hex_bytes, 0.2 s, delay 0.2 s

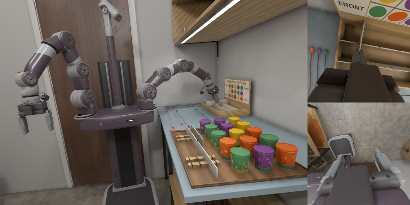R -541 217 677, 0 100 0, -99 0 -17, 94. L 494 285 1265, 41 91 3, 6 1 -100, 2. Base. Camera 347, -2 20 98, 100 8 0

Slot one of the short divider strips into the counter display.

8008008008008008000007DB7FC84D800800800FFF800800800
